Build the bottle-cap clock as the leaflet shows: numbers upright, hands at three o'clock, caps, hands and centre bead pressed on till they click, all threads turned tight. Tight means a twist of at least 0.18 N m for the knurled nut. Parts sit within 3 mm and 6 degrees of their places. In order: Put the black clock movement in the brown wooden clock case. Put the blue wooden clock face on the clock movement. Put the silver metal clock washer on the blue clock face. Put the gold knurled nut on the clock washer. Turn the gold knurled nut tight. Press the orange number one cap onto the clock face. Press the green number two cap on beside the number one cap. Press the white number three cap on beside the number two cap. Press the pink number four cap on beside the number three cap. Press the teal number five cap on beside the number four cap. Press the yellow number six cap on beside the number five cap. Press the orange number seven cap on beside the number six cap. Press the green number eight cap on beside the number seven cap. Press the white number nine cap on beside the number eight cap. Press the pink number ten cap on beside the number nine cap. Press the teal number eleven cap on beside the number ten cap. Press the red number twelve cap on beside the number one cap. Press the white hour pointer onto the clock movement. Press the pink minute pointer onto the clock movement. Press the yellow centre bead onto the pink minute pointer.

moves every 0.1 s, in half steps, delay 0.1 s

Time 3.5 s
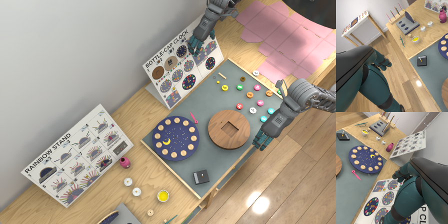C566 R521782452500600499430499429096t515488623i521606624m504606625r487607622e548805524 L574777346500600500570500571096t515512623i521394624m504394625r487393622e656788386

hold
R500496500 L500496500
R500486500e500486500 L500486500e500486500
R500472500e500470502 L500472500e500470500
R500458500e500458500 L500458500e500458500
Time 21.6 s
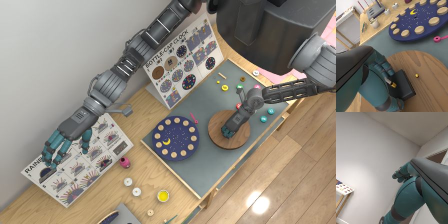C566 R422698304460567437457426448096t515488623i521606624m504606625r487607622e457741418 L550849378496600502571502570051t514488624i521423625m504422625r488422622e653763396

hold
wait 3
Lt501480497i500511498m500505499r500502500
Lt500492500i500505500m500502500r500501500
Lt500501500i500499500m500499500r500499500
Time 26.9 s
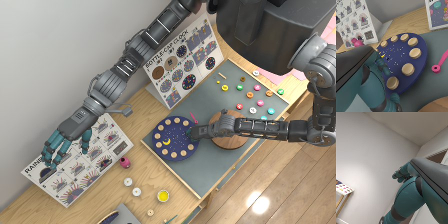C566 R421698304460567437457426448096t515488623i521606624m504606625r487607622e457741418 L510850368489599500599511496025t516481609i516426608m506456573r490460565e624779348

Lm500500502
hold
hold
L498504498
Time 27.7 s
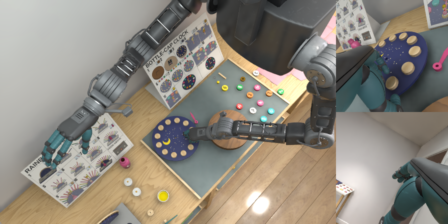C566 R422698304460567437457426448096t515488623i521606624m504606625r487607622e457741418 L509853368489599500599511494030t517484607i516423607m506457574r490460566e622779347

L500512500
L500510500
L500508500
L500506500
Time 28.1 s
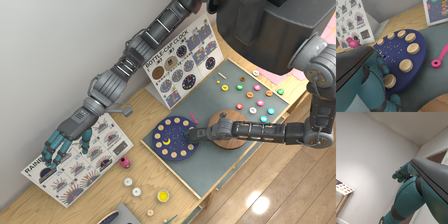C566 R422698304460567437457426448096t515488623i521606624m504606625r487607622e457741418 L509855368489599500599511494030t517484607i516423607m506457574r490460566e621779348

L500506500
L500506500
L500506500
L500500500i499499501
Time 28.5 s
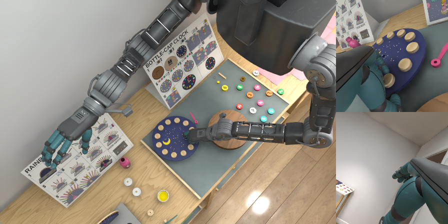C566 R422698304460567437457426448096t515488623i521606624m504606625r487607622e457741418 L509855368489599500599511494029t517484607i516423607m506457574r490460566e621779348

hold
hold
Li500499501
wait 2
Lt499497499i500504500
Lt500496499i500505500
Lt500495499
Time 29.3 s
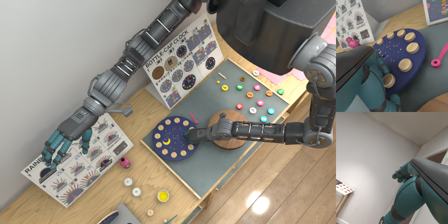C566 R422698304460567437457426448096t515488623i521606624m504606625r487607622e457741418 L509855368489599500599511494026t516482607i516425608m506457574r490460566e621779348

L502502500t500495500
Lt501497500i500499500
Lt501498500i500499500
Lt500501499i500503499
Lt500493498i502512497m500500497r500500498
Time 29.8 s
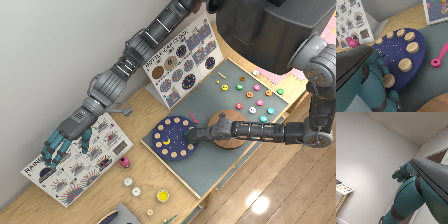C566 R422698304460567437457426448096t515488623i521606624m504606625r487607622e457741418 L509855368489599500599511494022t517478606i516425607m506457574r490460566e621779348

Lt501485495i503519493r500500497
Lt502480494i504520491m500500497r500500497
Lt502479493i504521491m500500497r500500497
Lt502478491m500500497r500500497
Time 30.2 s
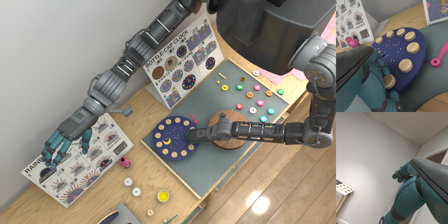C566 R422698304460567437457426448096t515488623i521606624m504606625r487607622e457741418 L509855368489599500599511494021t517478607i518429607m506456571r490460563e621779348

Lt502477490m500500497r500500497
Lm500500497r500500497
hold
Lm500500497r500499497
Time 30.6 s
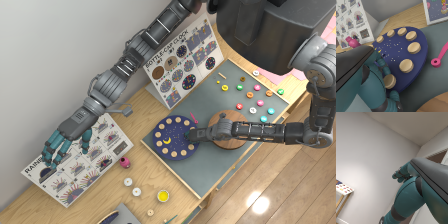C566 R422698304460567437457426448096t515488623i521606624m504606625r487607622e457741418 L509855368489599500599511494020t517478607i518429607m506456567r490460559e621779348

hold
Lm500500497
Lm500499498r500499499
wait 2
Lt503477490r500504502
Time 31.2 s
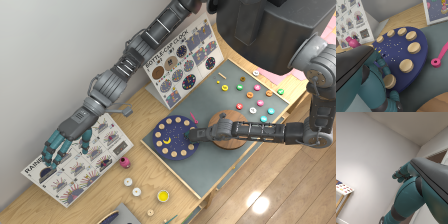C566 R422698304460567437457426448096t515488623i521606624m504606625r487607622e457741418 L509855368489599500599511494021t517478607i518429607m506455563r490458556e621779348

hold
hold
Lt502477490
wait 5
L500496500
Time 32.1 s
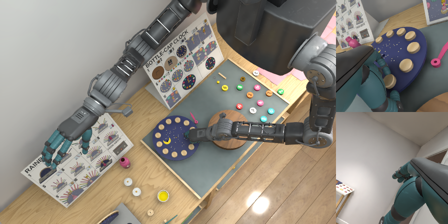C566 R422698304460567437457426448096t515488623i521606624m504606625r487607622e457741418 L509855368489599500599511494021t518478608i518429607m506455563r490462558e621779348

L500490502500500502500
L500484502
L500478500500500504500
L500476498
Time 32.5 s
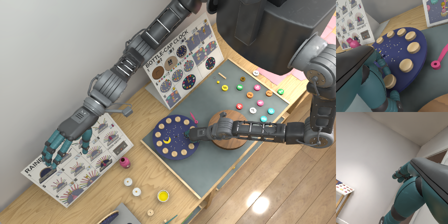C566 R422698304460567437457426448096t515488623i521606624m504606625r487607622e457741418 L509853368489599500599511494021t517478607i518429608m506455563r490462558e622779348

L500474500500500504500
L498478500
L500486500500500504500
L500494498
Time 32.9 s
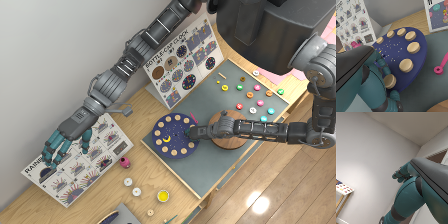C566 R422698304460567437457426448096t515488623i521606624m504606625r487607622e457741418 L509849368487599500599513494021t517478607i518429608m506455563r490462558e624778347

hold
hold
hold
hold
L508492498500504500500
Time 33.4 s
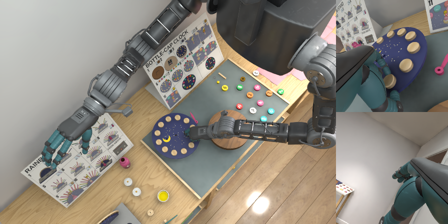C566 R422698304460567437457426448096t515488623i521606624m504606625r487607622e457741418 L509848368487599500599513494021t517478607i518429608m506455563r490462558e624778347

L518484495500510500500
L533472490500520498500
L547464485500528496500
L557456481498536496500
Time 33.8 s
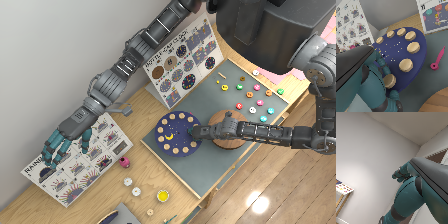C566 R422698304460567437457426448096t515488623i521606624m504606625r487607622e457741418 L514844367488599501598512484021t517478607i518429608m506455563r490462558e626775340

L565454478500542496500
L573458480500548496500
L575464478500552498500
L577476480502556498500
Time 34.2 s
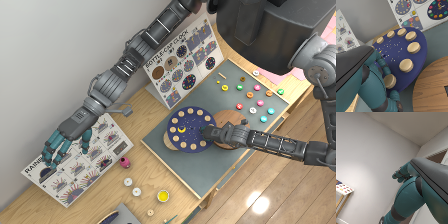C566 R422698304460567437457426448096t515488623i521606624m504606625r487607622e457741418 L529835362492600503586508450021t517478607i518429608m506455563r490462558e631757315

L573486480502556500500
L569494482502554500500
L563498488502554500500
L558498493502550500500
